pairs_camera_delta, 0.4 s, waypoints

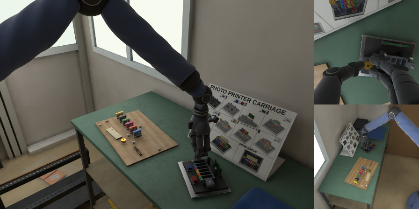R 174 200 1018, 1 90 43, 27 42 -87, 10, tips 0 -17 174, 15 16 177, -15 17 177. Base. Camera 736, -1 -88 -47

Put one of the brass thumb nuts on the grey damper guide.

position x=+2 y=+1 z=+3 rotation rx=+0.0 ry=+0.1 rz=+0.0 grip=-10 thumb thumb_x=+0 thumb_y=+15 thumb_z=-6 index index_x=+0 index_y=-12 index_z=-5 middle middle_x=+0 middle_y=-16 middle_z=-7 | base forward=+0 left=+0 turn_left=+0.0
